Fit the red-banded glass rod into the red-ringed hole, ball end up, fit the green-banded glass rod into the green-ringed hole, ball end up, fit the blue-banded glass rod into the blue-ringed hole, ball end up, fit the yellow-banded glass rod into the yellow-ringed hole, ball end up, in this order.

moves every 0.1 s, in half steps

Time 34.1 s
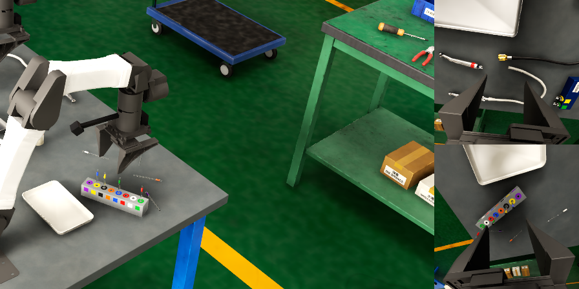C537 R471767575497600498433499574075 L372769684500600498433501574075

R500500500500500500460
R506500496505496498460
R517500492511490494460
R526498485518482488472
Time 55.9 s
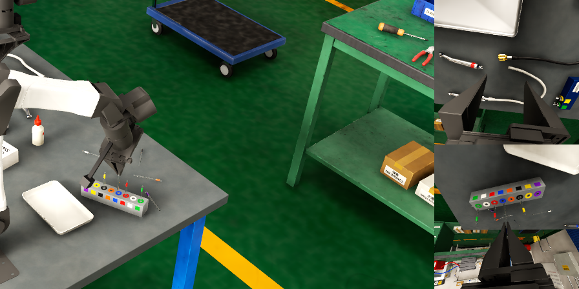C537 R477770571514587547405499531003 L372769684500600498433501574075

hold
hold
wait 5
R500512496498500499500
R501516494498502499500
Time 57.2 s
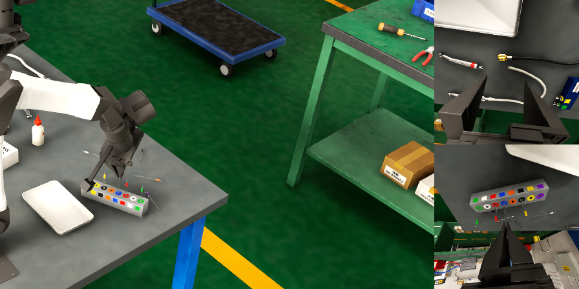C537 R478772571515587547405500531003 L372769684500600498433501574075

R498520499499500502500
R499522497
R499522497
R498522499
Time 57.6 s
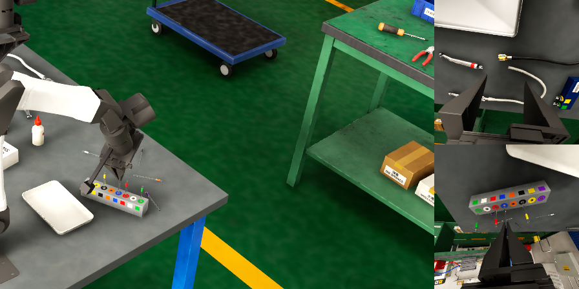C537 R478774571515587548405500531003 L372769684500600498433501574075

R499522497
R499524497
R498522499
R499522497
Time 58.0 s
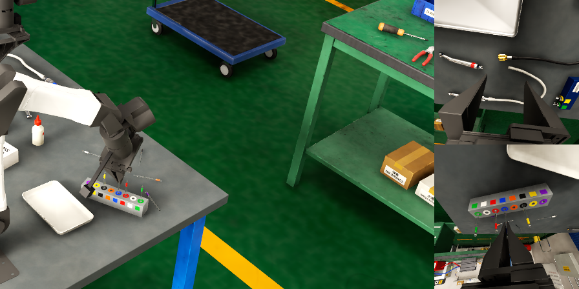C537 R478777571515587548405500531003 L372769684500600498433501574075

R499522497
R499522497
R498522499
R497522497
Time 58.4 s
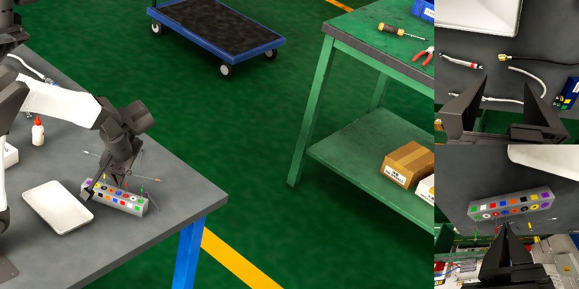C537 R478779571515587548405500531003 L372769684500600498433501574075

R498522495
hold
hold
R497514497498500504510
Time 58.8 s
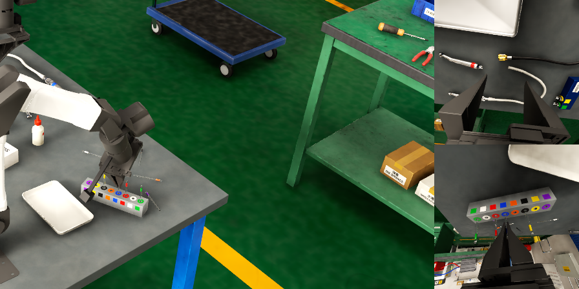C537 R478780571515587548405500531003 L372769684500600498433501574075

R497512497
hold
R499504497
R500482500500500500500
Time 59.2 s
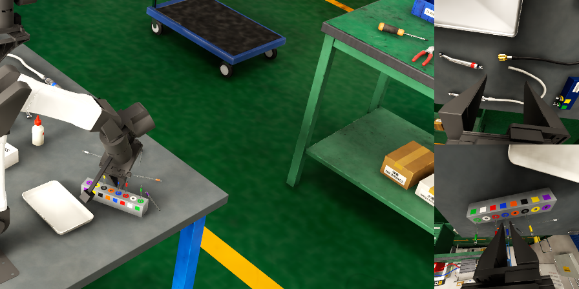C537 R478780571515587548405500531013 L372769684500600498433501574075

R504456502502500496500
R506434502
R506424502
R498436506
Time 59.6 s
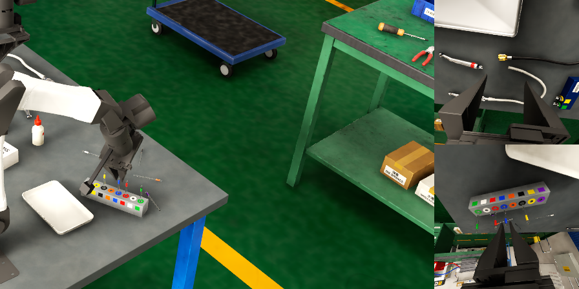C537 R478773571515587547405500530013 L372769684500600498433501574075

R485456509
R464480513499500497500
R451496518498500499500
R452504514
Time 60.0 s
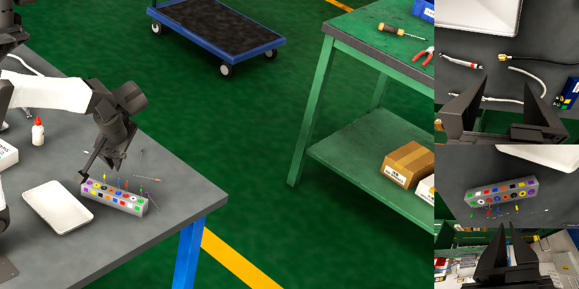C537 R474768573516586548405501530013 L372769684500600498433501574075

R464506508497500501500
R481504505
hold
hold
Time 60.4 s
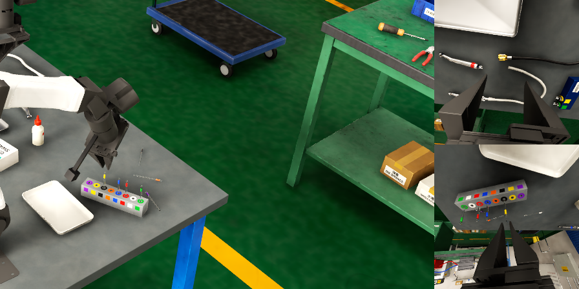C537 R469769575515587547405500530013 L372769684500600498433501574075

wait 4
R496516498500500500500
R498532499499500502500
R498544499
R499550502499500502500
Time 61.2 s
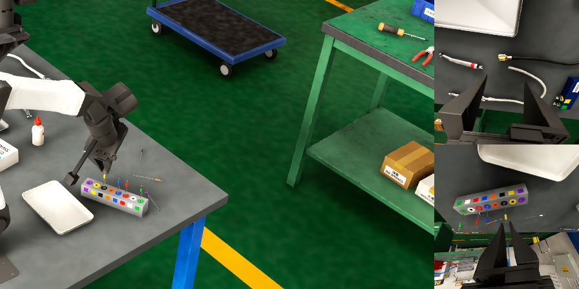C537 R469773574515587546405500530013 L372769684500600498433501574075

R497556501
R496556498
R496546498
R497534501
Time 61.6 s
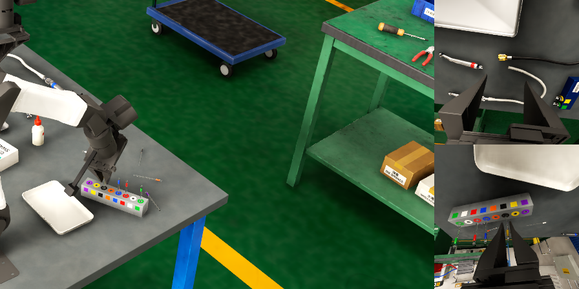C537 R468781575514587546405500530013 L372769684500600498433501574075

R500522500
R498516499
hold
hold
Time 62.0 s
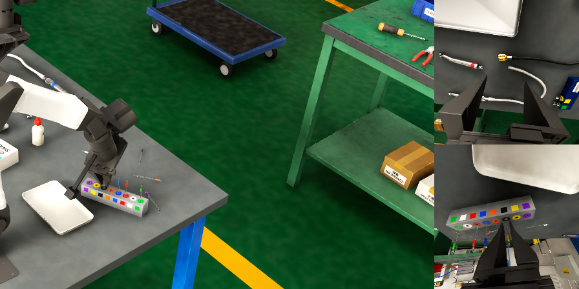C537 R469783575515587546405500530013 L372769684500600498433501574075

R496510500499500502487
hold
hold
hold
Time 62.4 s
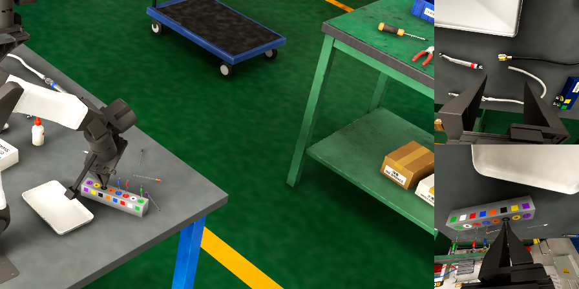C537 R469783575515587546405500530003 L372769684500600498433501574075

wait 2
R502486501500500500500
R506464502501500498500
R505444504
R505434504503500497500
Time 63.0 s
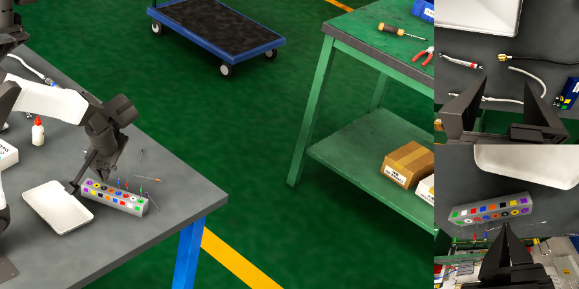C537 R469778575514588546405499530003 L372769684500600498433501574075

R504430502506500496500
R499436502
R486454503503500499500
R472476503500500500500
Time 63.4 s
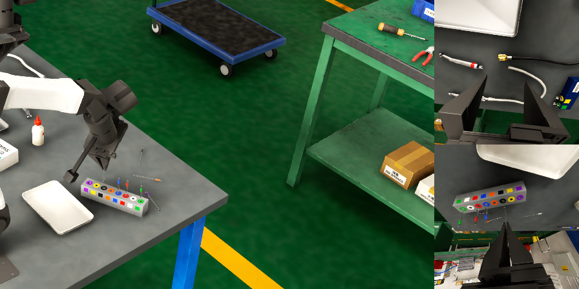C537 R467770575514587547405499530003 L372769684500600498433501574075

R471496507
R476510511
R482528505
R491534501498500504500
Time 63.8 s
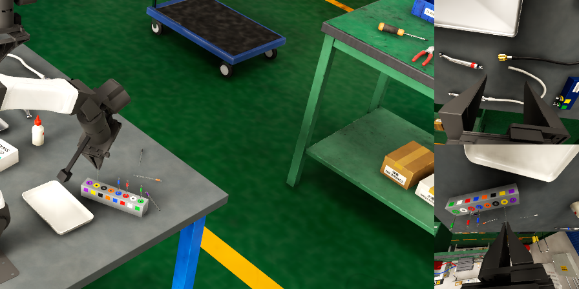C537 R464772576514587547405499530003 L372769684500600498433501574075

R496524500
R497514501
hold
R496510500
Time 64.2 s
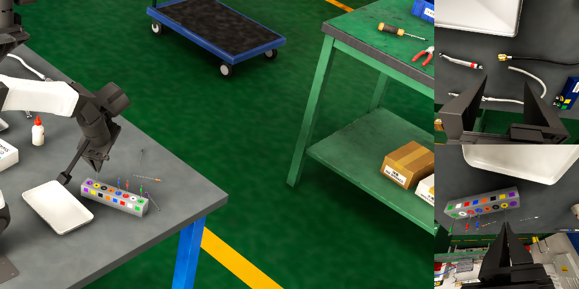C537 R464774576514587547405499530003 L372769684500600498433501574075

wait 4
R497510501
R498514499
R498518499
R497520501
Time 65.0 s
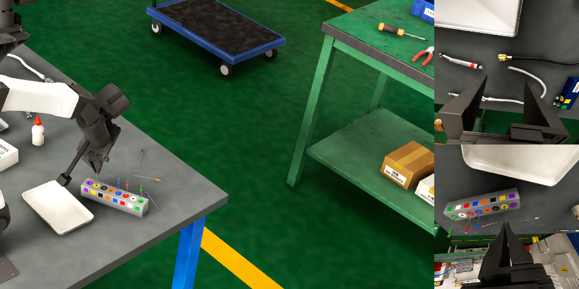C537 R464775576514587547405499530003 L372769684500600498433501574075

R497522501
R498522499
R498522499
R496522500
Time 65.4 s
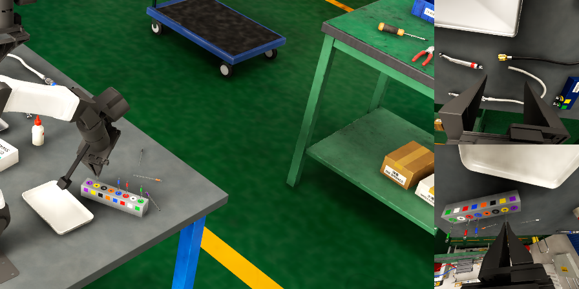C537 R464778576514587547405499530003 L372769684500600498433501574075

R497522501
R498522499
R498522499497500501500
R499522497
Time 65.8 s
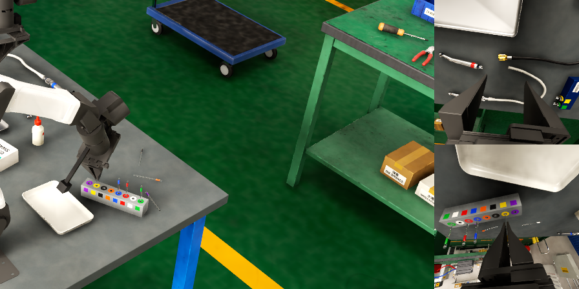C537 R464780576514587547405499530003 L372769684500600498433501574075

R498522499
R498522499
R498522499
R499522497
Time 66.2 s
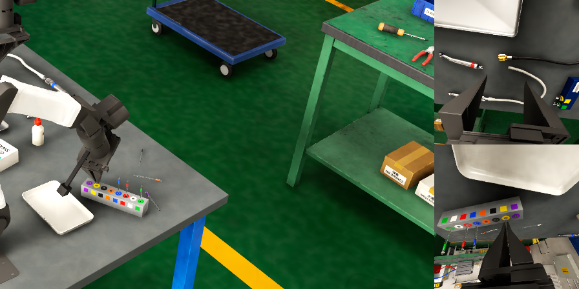C537 R464783576514587547405499530003 L372769684500600498433501574075

R497520497
hold
hold
R497512497497500501540
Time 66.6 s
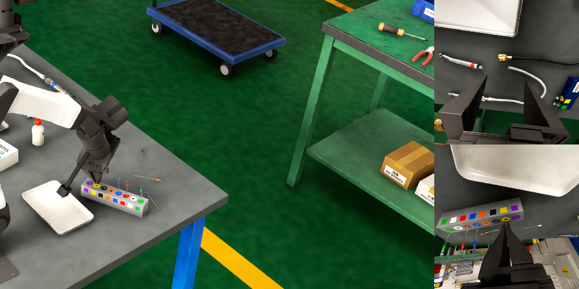C537 R464783576514587547405499530003 L372769684500600498433501574075

R497510497497500501540
R497510497499500502540
R497506497499500502532
R497482501500500500500
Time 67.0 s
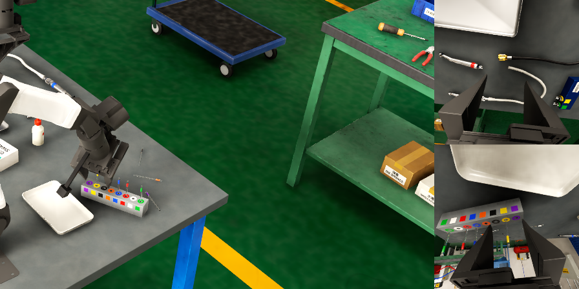C537 R464783576514587547405499530060 L372769684500600498433501574075

R500452504501500498500
R505422504503500497500
R505402504
R499398493
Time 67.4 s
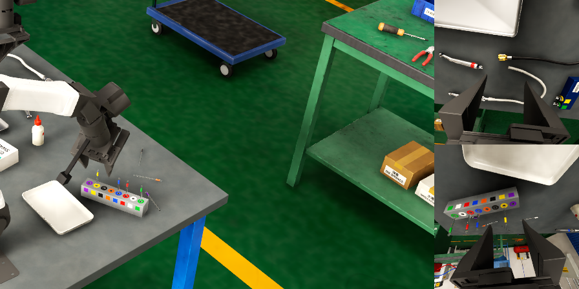C537 R464771576514587547405499530060 L372769684500600498433501574075

R492400477
R488410462503498497500
R485422454
R486440461502498496500
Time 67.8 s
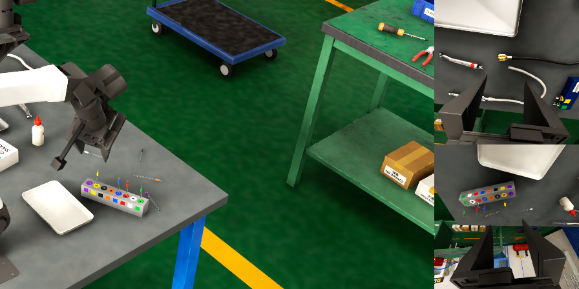C537 R462758570514587547405500530060 L372769684500600498433501574075

R490456474
R495472487
hold
hold
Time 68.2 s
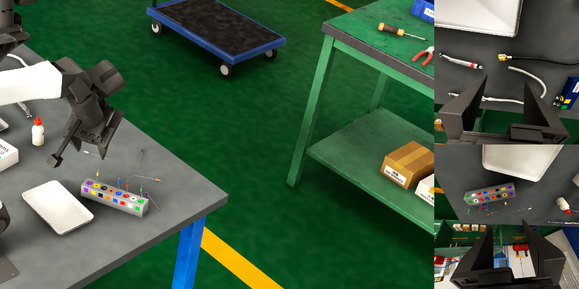C537 R460754567515587547404500529060 L372769684500600498433501574075

hold
hold
hold
hold
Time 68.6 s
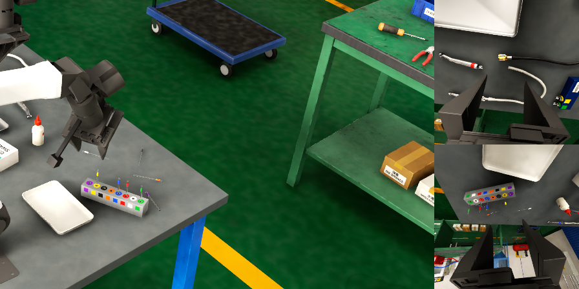C537 R460754567515587547404500529060 L372769684500600498433501574075

hold
hold
hold
hold
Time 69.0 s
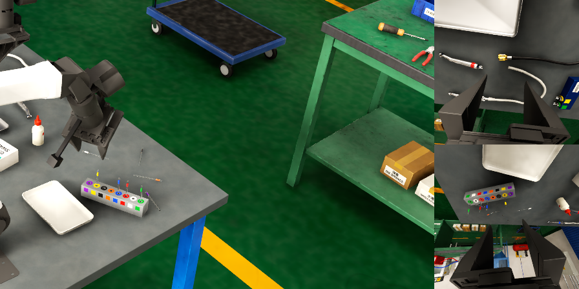C537 R460754567515587547404500529060 L372769684500600498433501574075

done
